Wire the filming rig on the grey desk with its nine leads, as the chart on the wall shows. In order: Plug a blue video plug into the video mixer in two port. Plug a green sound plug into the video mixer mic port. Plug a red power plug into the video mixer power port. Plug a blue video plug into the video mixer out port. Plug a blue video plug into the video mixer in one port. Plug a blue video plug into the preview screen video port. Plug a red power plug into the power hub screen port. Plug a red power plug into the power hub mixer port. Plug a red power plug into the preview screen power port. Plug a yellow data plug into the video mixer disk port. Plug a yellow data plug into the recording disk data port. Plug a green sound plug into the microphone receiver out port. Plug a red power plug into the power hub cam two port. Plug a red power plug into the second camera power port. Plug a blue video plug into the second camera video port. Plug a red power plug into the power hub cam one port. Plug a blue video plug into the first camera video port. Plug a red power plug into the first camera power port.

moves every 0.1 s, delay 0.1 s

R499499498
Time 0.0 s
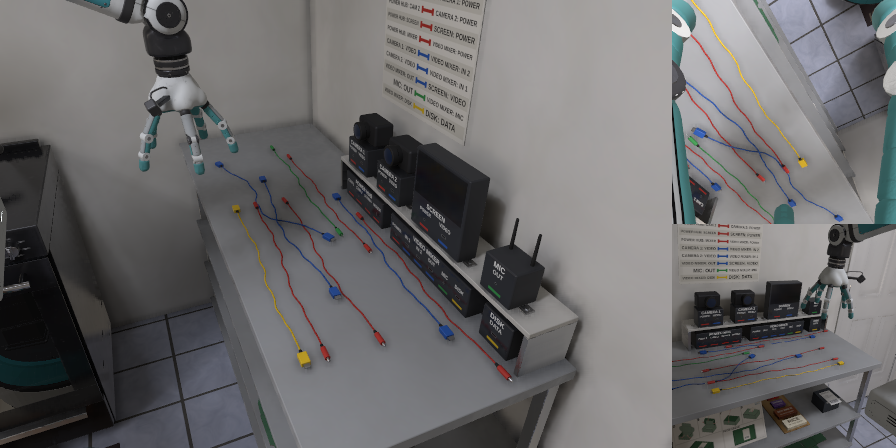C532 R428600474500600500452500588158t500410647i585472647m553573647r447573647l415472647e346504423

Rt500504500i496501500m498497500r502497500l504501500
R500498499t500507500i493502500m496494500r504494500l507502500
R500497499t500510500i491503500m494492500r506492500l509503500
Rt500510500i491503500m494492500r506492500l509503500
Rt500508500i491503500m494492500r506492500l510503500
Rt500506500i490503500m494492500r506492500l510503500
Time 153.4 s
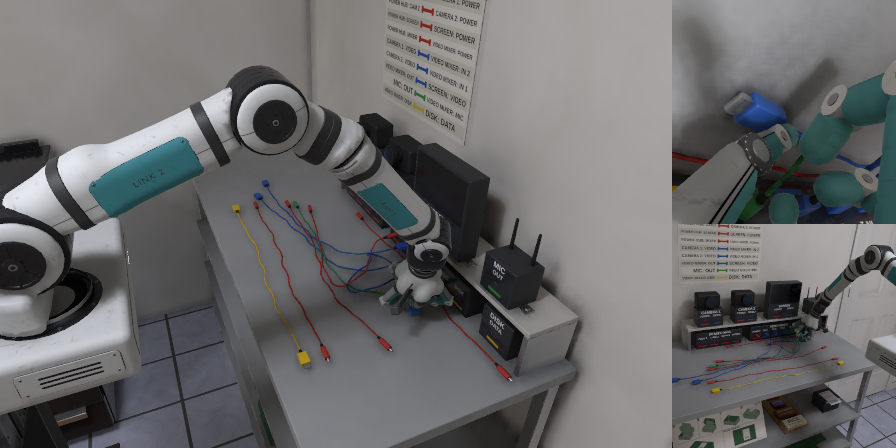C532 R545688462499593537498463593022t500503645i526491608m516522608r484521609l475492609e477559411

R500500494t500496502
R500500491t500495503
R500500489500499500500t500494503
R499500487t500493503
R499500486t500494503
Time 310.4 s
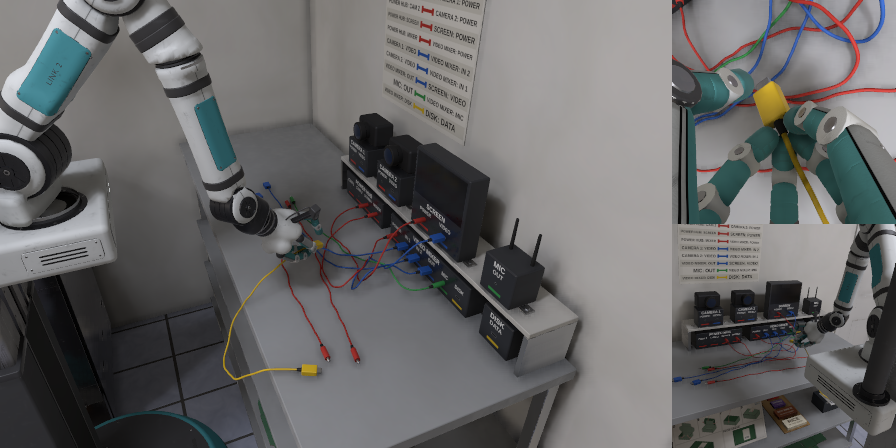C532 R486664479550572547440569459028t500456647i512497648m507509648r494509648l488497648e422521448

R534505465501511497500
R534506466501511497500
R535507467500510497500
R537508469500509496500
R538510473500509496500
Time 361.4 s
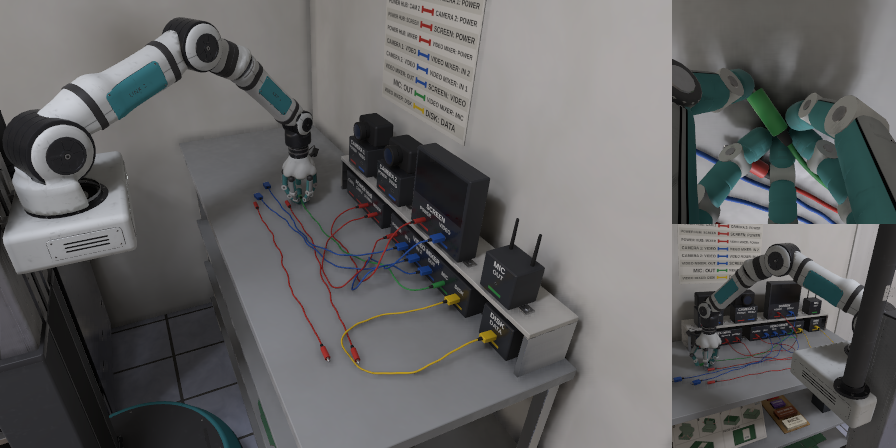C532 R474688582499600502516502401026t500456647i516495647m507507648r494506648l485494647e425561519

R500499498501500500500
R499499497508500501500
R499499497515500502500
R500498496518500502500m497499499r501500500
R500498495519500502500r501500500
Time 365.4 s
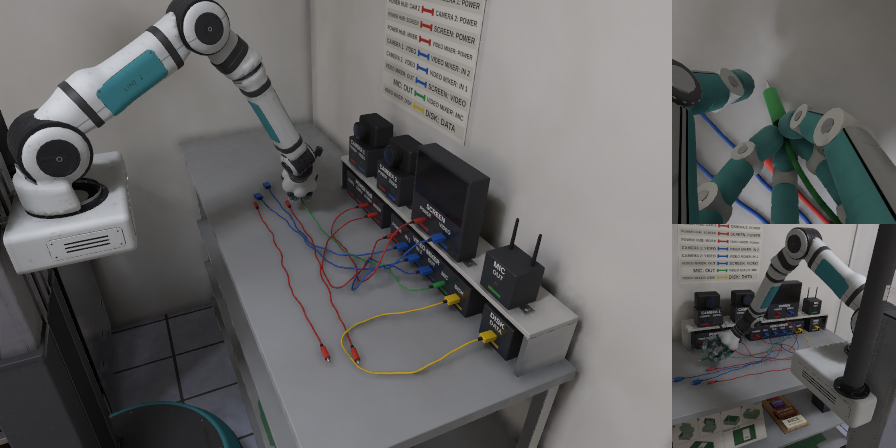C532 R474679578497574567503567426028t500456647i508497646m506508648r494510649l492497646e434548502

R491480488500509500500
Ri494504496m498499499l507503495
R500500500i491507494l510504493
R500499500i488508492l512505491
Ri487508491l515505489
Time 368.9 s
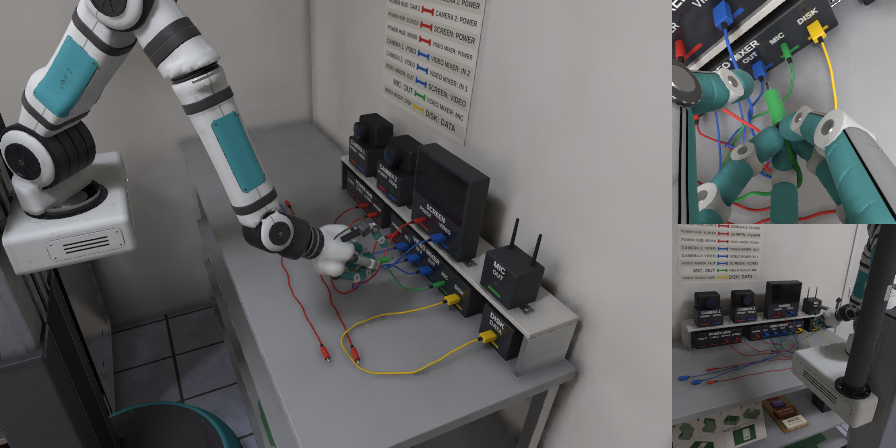C532 R520651448575555538450584477028t500456647i508498646m506508648r494509648l492498646e430525438

R522501465499506496500
R511500480
hold
hold
R499499501
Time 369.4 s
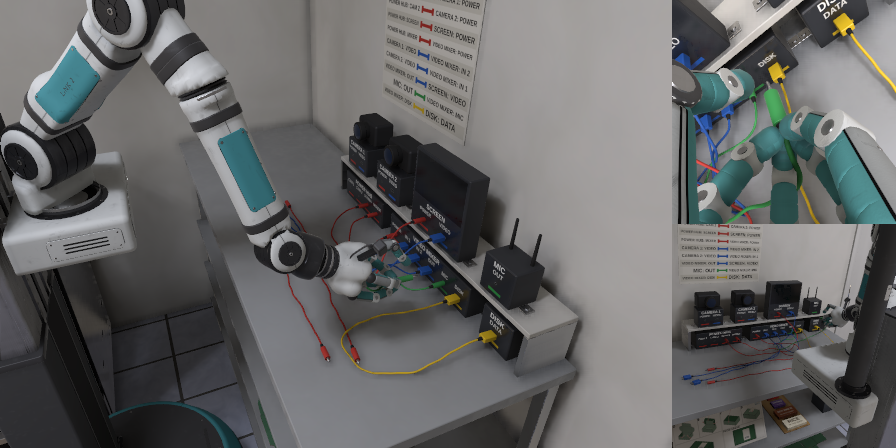C532 R528651436579552532452586480028t500456647i508498646m506508648r494509648l492498646e433529432

hold
R505499497
R521496488500501499500
R536496481
R544499482501501499500
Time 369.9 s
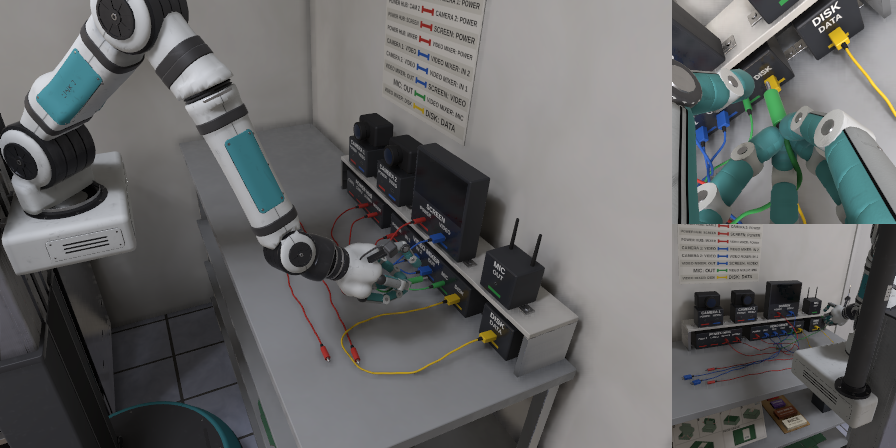C532 R535651433580551531453586480028t500456647i508498646m506508648r494509648l492498646e434531431

R546502487
R546506494500499498500
R542508500i494501497m498496498r502496497l507501497
R529505504i491501495m497495496r504494495l510502495
R516500505499500499500i488502493m495493495r505493494l513502493
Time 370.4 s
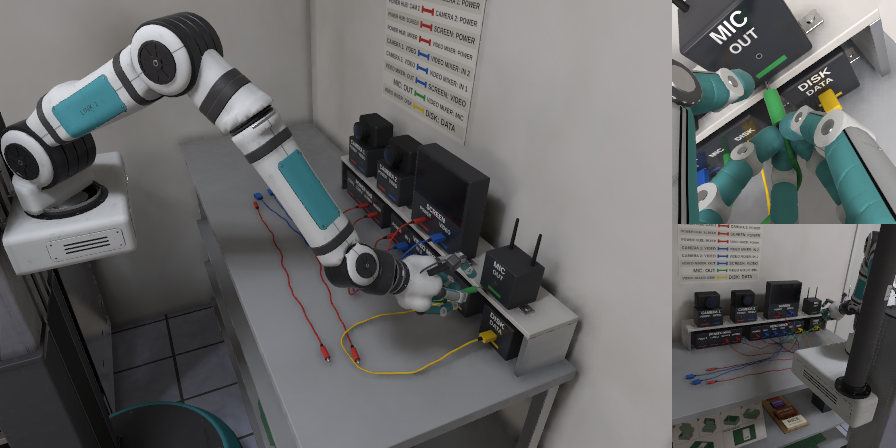C532 R560654429581550533454587481028t500456647i508498646m506509648r494509648l492498646e445545430

R505498504i484503490m494491494r506491493l516503491
Ri483504488m494491493r507489492l517504489
R499498500m494492495r508488491
hold
R500499501501500499500
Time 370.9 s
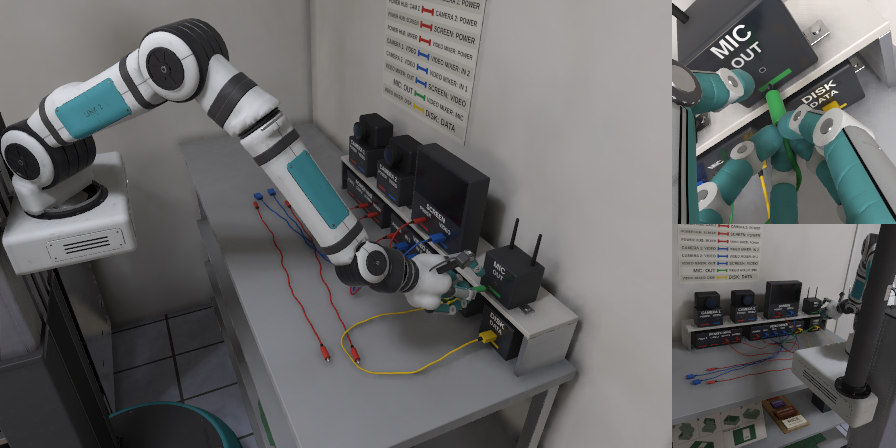C532 R563654431581549532455587480026t500456647i508497646m506507647r494508647l493497646e447547431

R501500502502501496500
R502501502502502493500
R502502502502502492500
R502501502502501492500
R502500502
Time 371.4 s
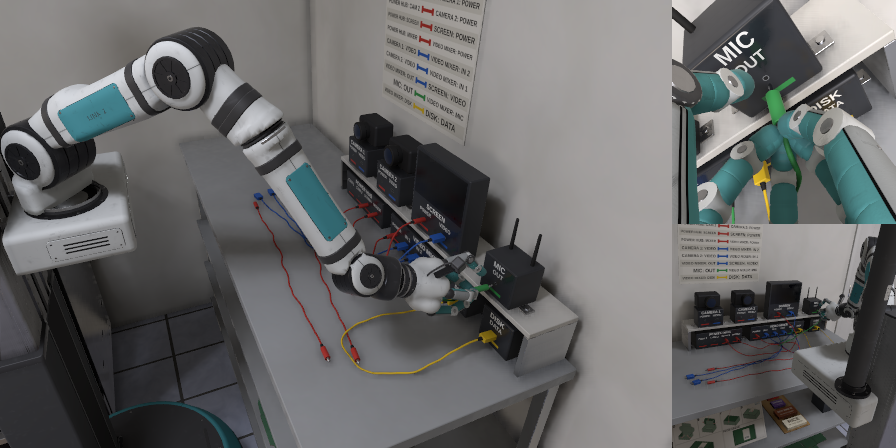C532 R564655432586540532463592484026t500456647i508497646m506507647r494508647l493497646e448550430

R503499502
R504498502
R504498502
R503499502
R504499503
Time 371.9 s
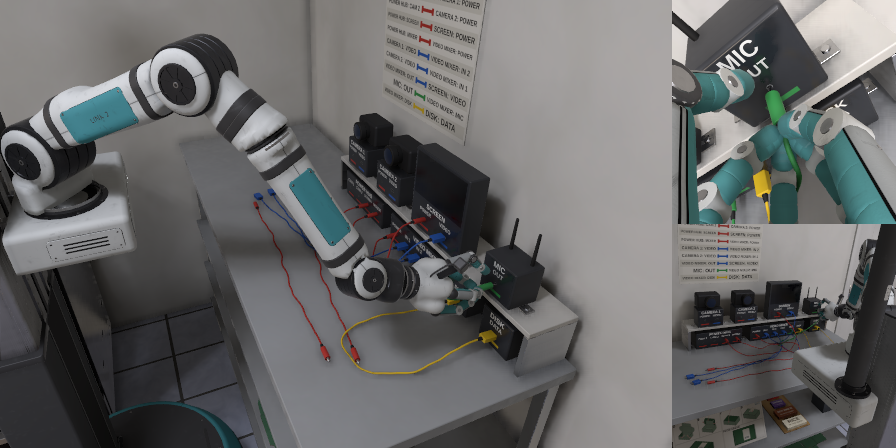C532 R566655432587538532465593485026t500456647i508497646m506507647r494508647l493497646e450552431

R506498503
R508497504i494503496m497499498r502498499l506503496
R509497504i491505495m496498498r503497499l509504495
R510497505i487506492m495496497r504495498l512505492
R511497506m493493495r505491496l515504490
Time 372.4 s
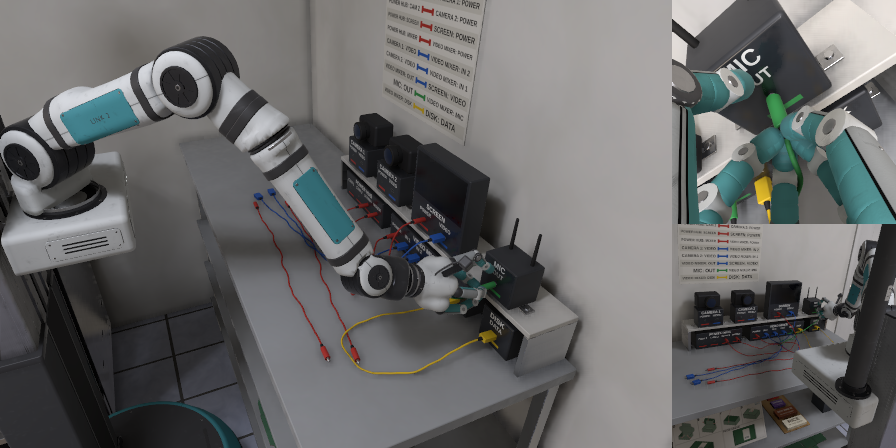C532 R569654433587538532465593485029t500456647i508500646m506510648r494510648l492500646e450553431

R510497505i485502492m492489494r507488494l517501490
R503498502i484500491m492487492r508485491l517499490
R499500501
R497500500
R496500499
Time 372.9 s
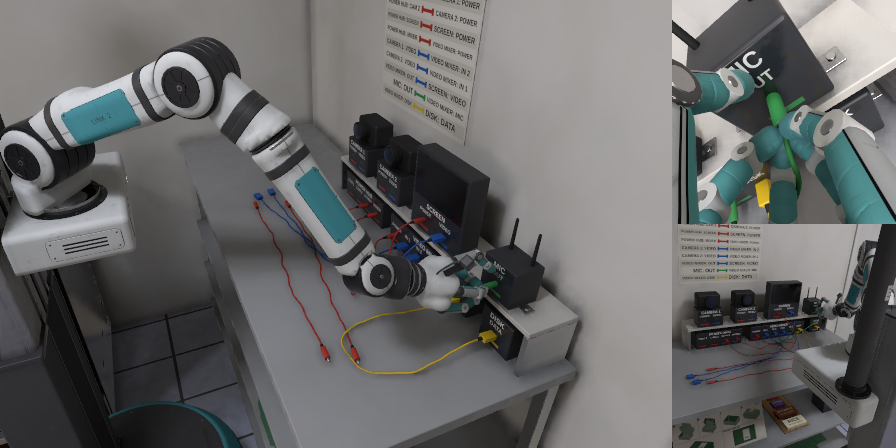C532 R569654434587538532465593485026t500456647i508497646m506508648r494507648l492497646e451554432

R496499500
hold
hold
Rt500505500i502501499m502504500r499505499l498501499
Rt500518500i521495500m512518498r489519497l479495500
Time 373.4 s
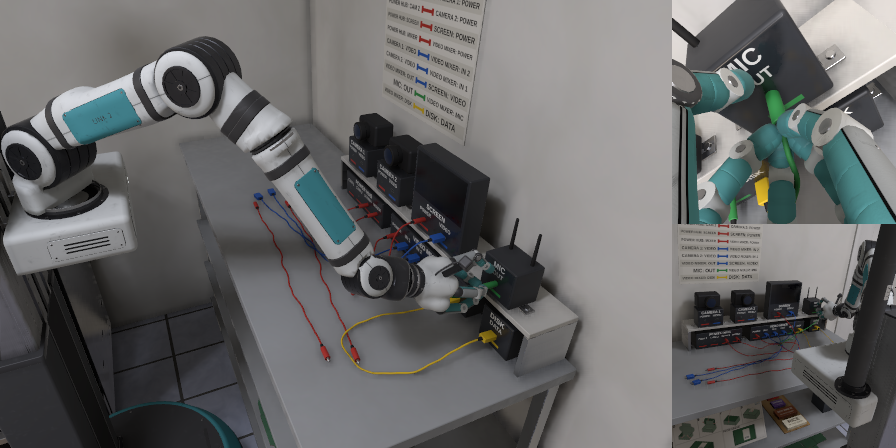C532 R569655434587538532466593485025t500456647i508496646m506507647r493506648l492496646e450553432

Ri524494499m513520497r488521496l476494500
Ri518495500m509513499r488520497l482495501
Ri505499501m503503501r492514498l495499501
Ri498501501m499498502r496508500l502501501
Rl504501500
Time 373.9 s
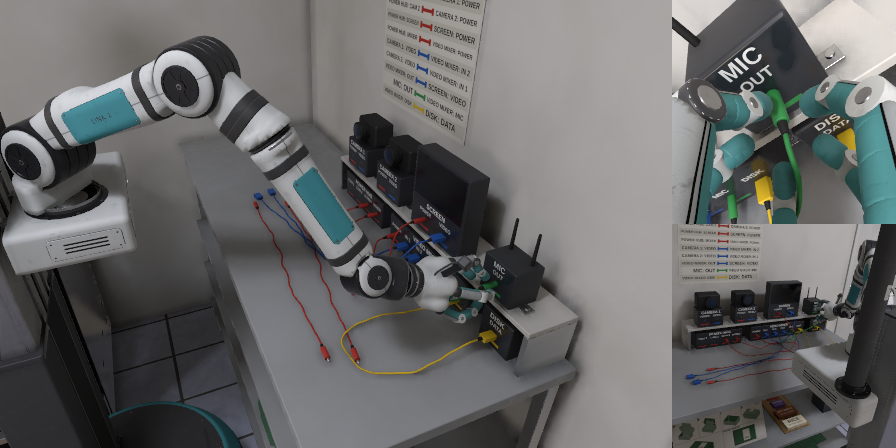C532 R568654433587538532466593485044t500474647i528491646m517523646r480528643l472491646e450553431

Rr501500502
Rr502498503
Ri499500500r503496503
R498499501r503495502
Rr504495501
Rr503495500
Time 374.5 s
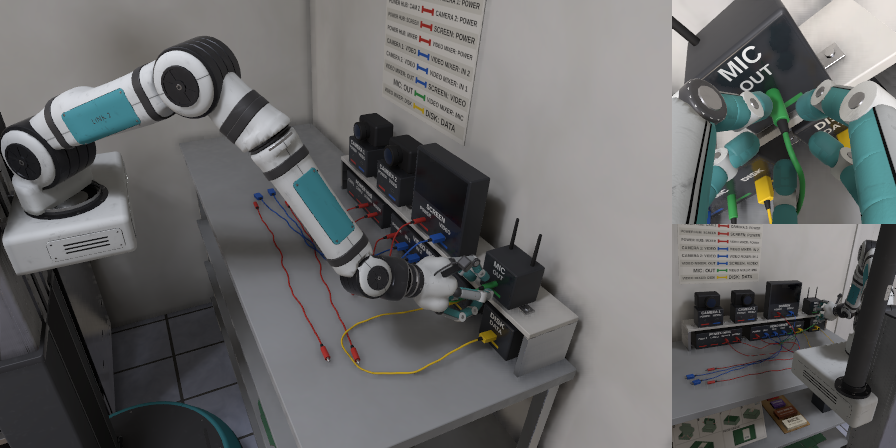C532 R568655434587538532465593485041t500474647i525492646m516521647r482527647l475492646e450553432

hold
hold
R496495500t500498500i502499501m501502500r499501500l498499501
R494491499t500494500i506498500m503505500r497504500l494498500
R490484497t500491500i509497500m505507500r495507500l491497500
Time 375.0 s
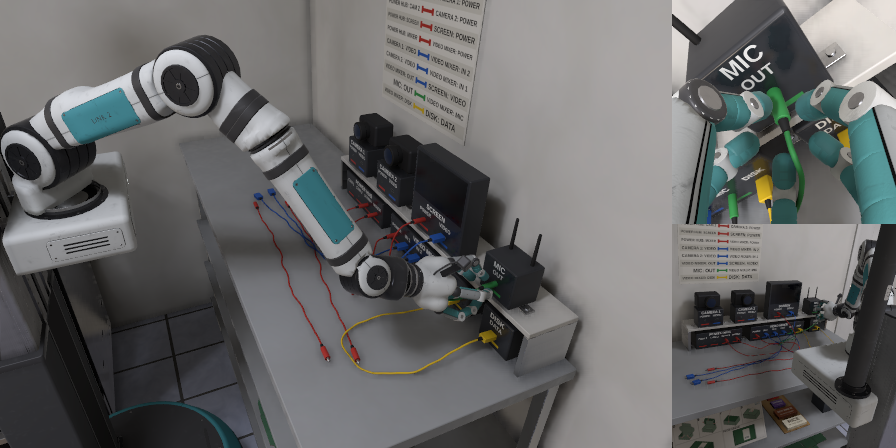C532 R568654434587538532465593485038t500473647i525492647m516522647r484522647l475492646e450552432

R485477495t500490500i510497500m507509500r494508500l490497500
R478471492t500489500i511496500m507509500r493509500l489496500
R472470490t500491500i509497500m506508500r494508500l491497500
R465479487
R461491486
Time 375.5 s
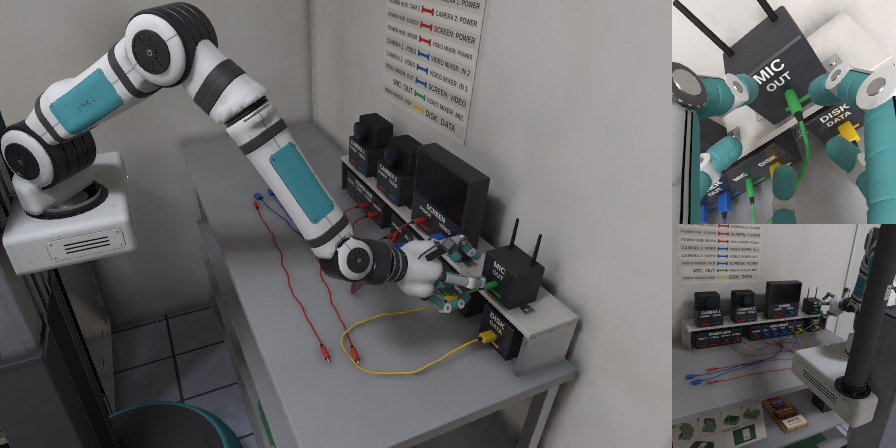C532 R558642430587537532466593485067t500458647i539487647m524533647r476533647l461487647e442540430

R459496485
R459496484
R459496484
R461496486
R476497492
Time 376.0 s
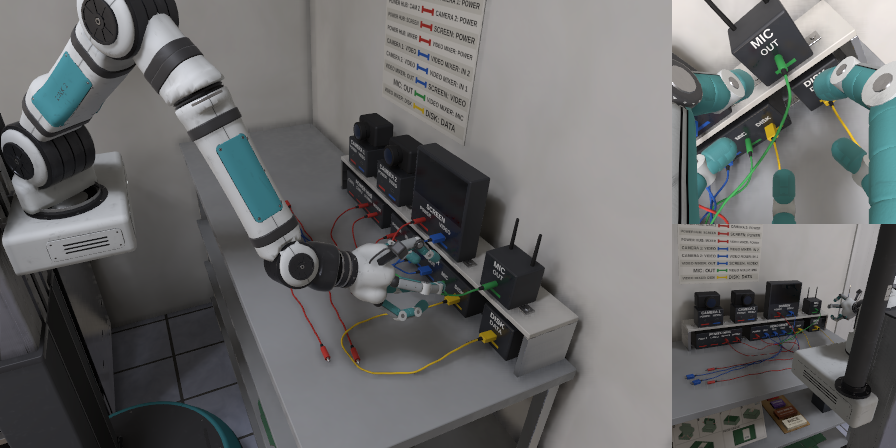C532 R537639420587538532466593485073t500456647i542486647m526536647r474536647l458486647e431530425

R492498498
hold
hold
hold
hold
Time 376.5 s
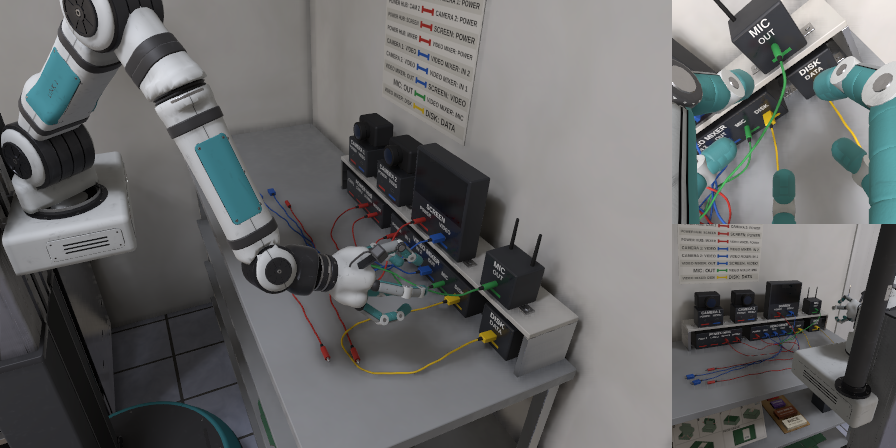C532 R531638418587538532466593485073t500456647i542486647m526536647r474536647l458486647e428528424

B500496500
B500486500
B501471500
B502458501
R501501495501500500500 B502449501
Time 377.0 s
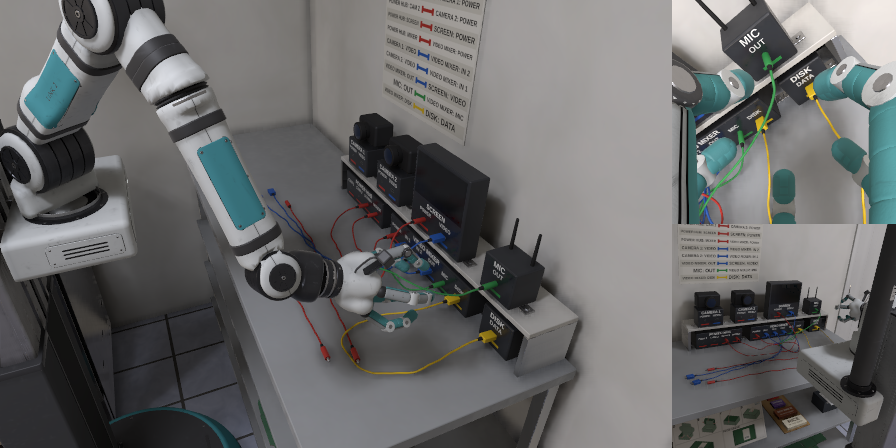C532 R534638411587538532466593485073t500456647i542486647m526536647r474536647l458486647e431528418

B502446500
B502449500
B502457501
B501468501
B500482500
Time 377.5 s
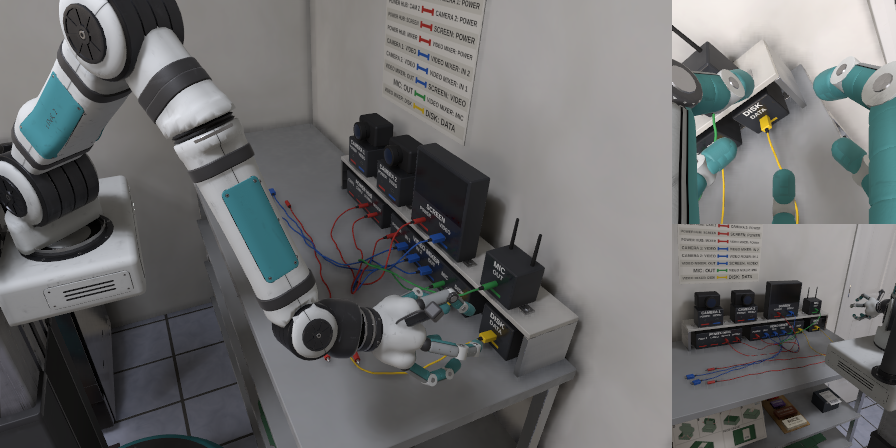C532 R547638386587537533466593485073t500456647i542486647m526536647r474536647l458486647e443528393

hold
hold
hold
hold
hold
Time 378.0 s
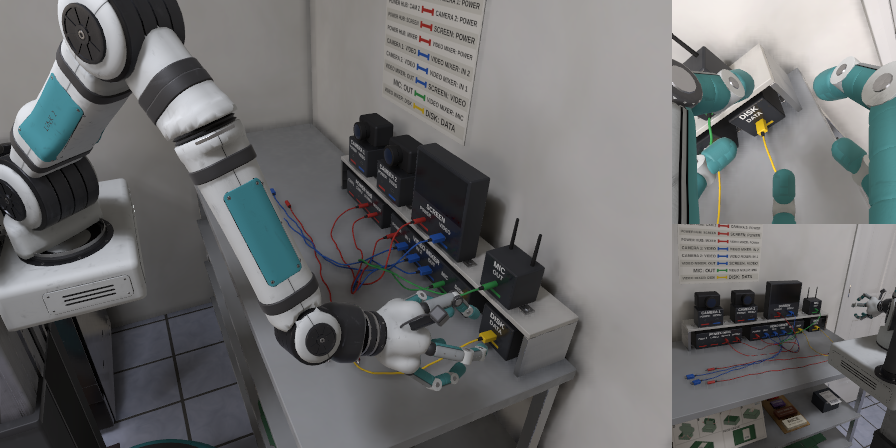C532 R547638384587537533466593485073t500456647i542486647m526536647r474536647l458486647e445528390

hold
hold
hold
R492496515503494504500
R486494529506489508500
R483495538506487509500
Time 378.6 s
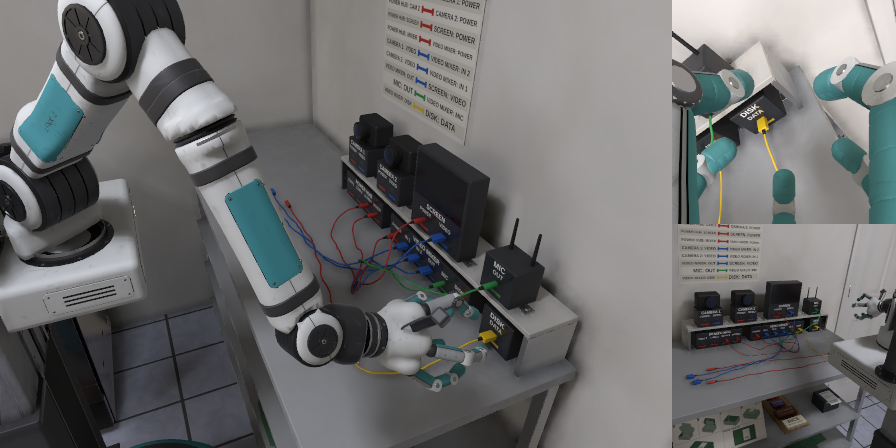C532 R546638386585539536464592486073t500456647i542486647m526536647r474536647l458486647e444528390

R482497543505486509500
R482499546504486510500
R482500547503487510500
R482501547502487509500
R482501547501486509500
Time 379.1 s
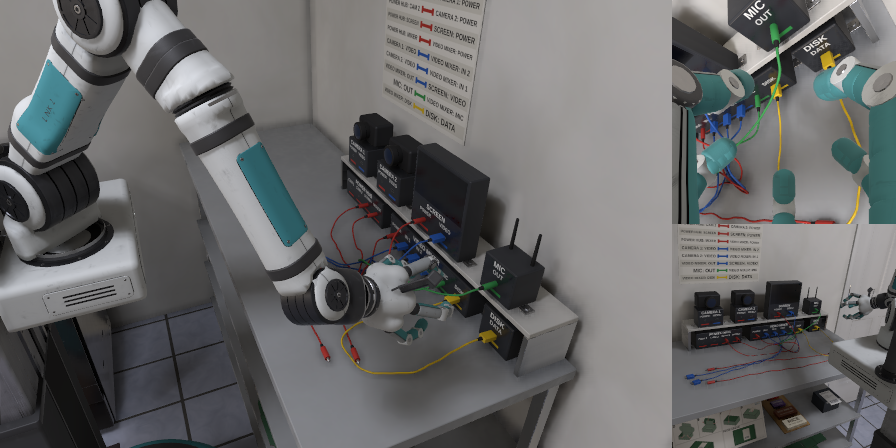C532 R536637410565549558451585482073t500456647i542486647m526536647r474536647l458486647e441523397

R482502546500486508500
R483502546500487508500
R483503546500487508500
R483503546499486507500
R483503546498486507500
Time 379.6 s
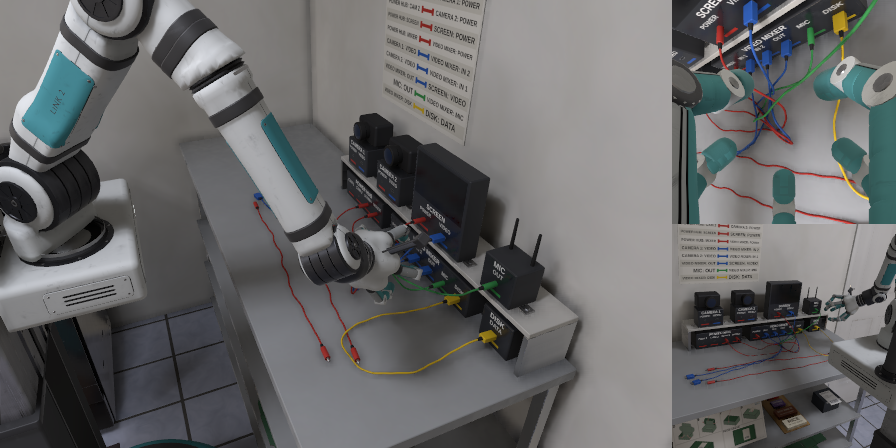C532 R525639436540558571444577469073t500456647i542486647m526536647r474536647l458486647e442520406

R483504546498486506500
R483504546497485506500
R483504546497485506500
R482505546496485505500
R482505546496485504500
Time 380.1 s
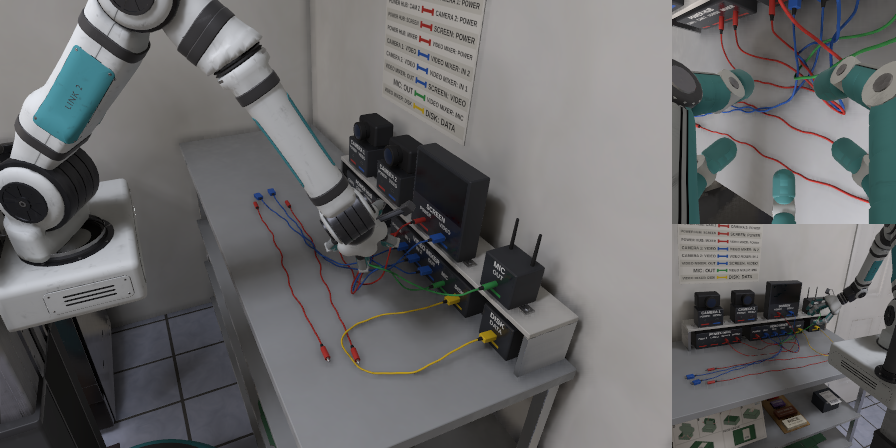C532 R514642462512565575447568450073t500456647i542486647m526536647r474536647l458486647e444521417

R483505546496486503500
R483505546495486503500
R482505546495485503500
R483506546495485502500
R483506546494486501500
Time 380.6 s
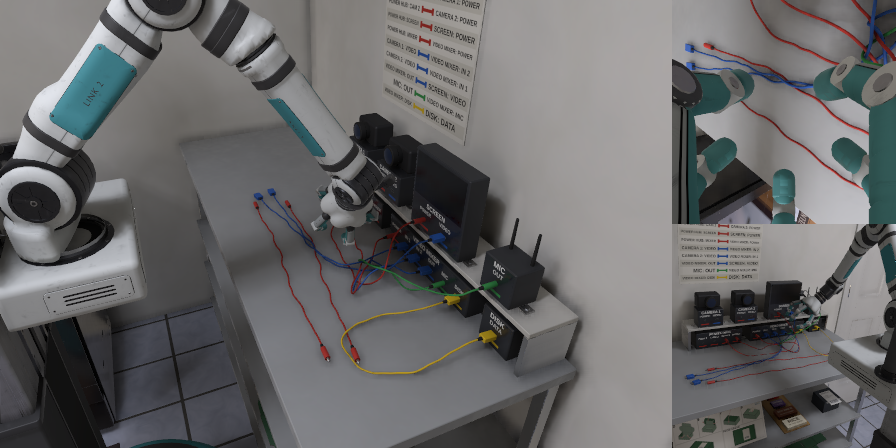C532 R503646487488572568460559430073t500456647i542486647m526536647r474536647l458486647e446523431

R482506546494486500500
R481506545494486499500
R481507545494486499500
R482507545494486499500
R482507545494487498500
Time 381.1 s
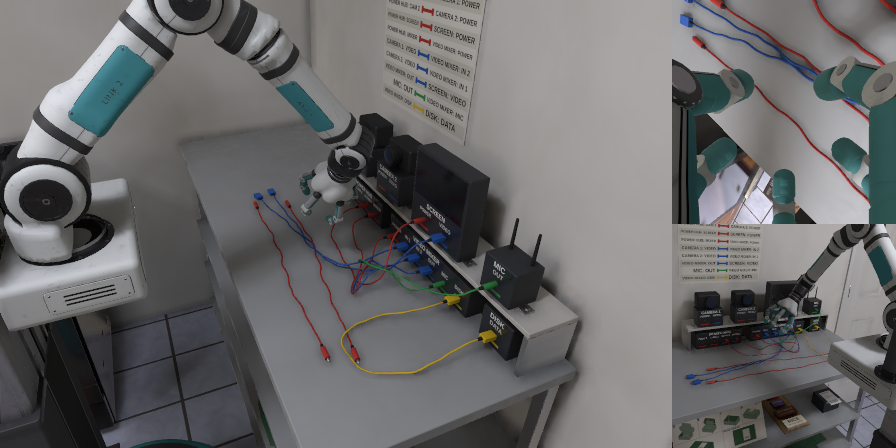C532 R492650512471580553481549415073t500456647i542486647m526536647r474536647l458486647e445528447

R481508545494488496500
R481509545494488496500
R481509545494488495500
R481509544494489494500
R481510544494489493500
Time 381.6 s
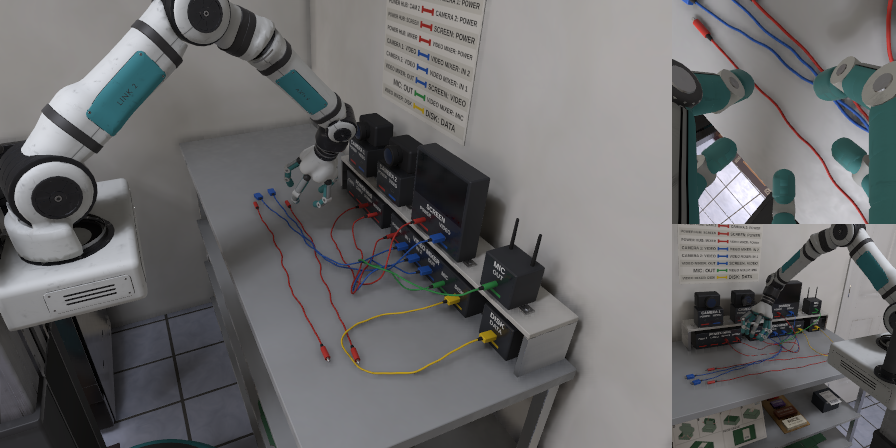C532 R481656537466588534506538408073t500456647i542486647m526536647r474536647l458486647e442536465

R481512544493490492500
R481513544493491491500
R482514543493492490500
R483517540493493488500
R485519536493494486500
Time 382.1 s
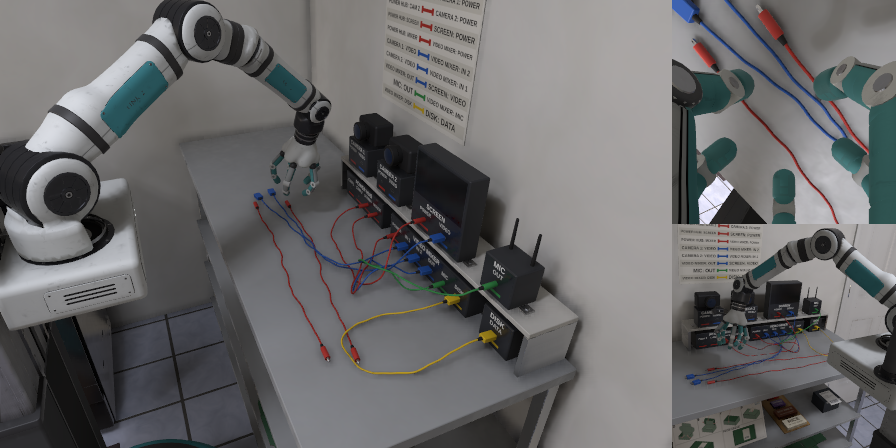C532 R470664562476596516529523407073t500456647i542486647m526536647r474536647l458486647e435548482

R489520526492497485500
R494521515492499486500
R498518506495499491500
R500513501
R500506499
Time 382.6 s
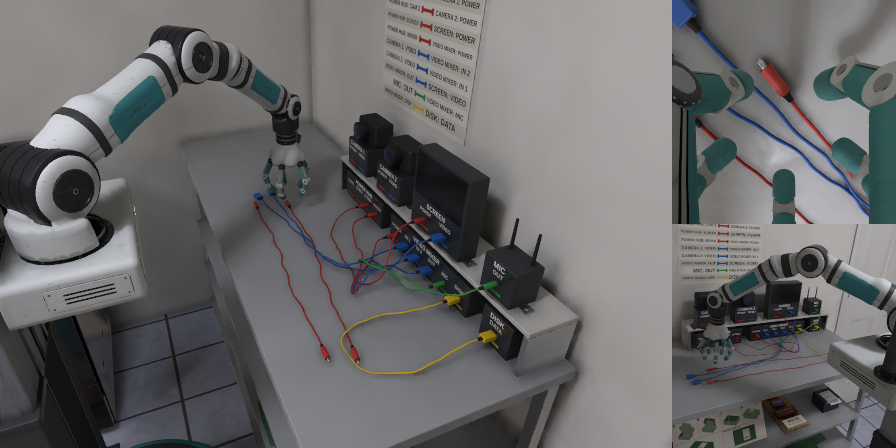C532 R465675574499600502538502407073t500456647i542486647m526536647r474536647l458486647e427560494

hold
hold
hold
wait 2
R500498497
hold
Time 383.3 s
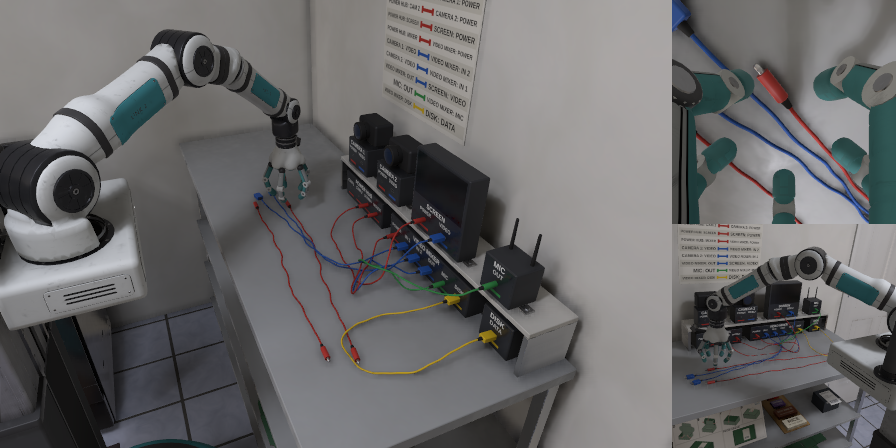C532 R466677574499600502538502407073t500456647i542486647m526536647r474536647l458486647e427562494

R500498498
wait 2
Ri492503502m493491500r507491500l508503502
hold
Ri492503502m493491500r507491500l508503502
Ri492502502m495493500r505493500l508503502
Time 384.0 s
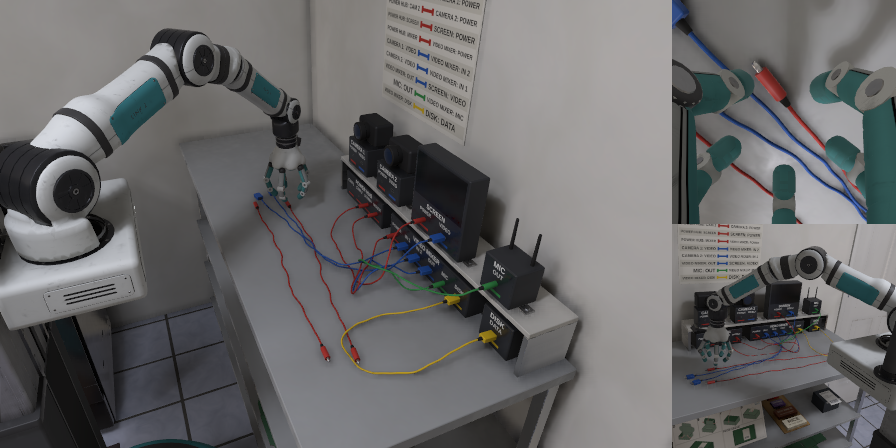C532 R466677574499600502538502407063t500456647i537488648m522530647r478530647l463488648e427561494

Ri491503501l509503501
Ri489503499l511503499
Ri487504497l513504497
Ri488504497l512504497
hold
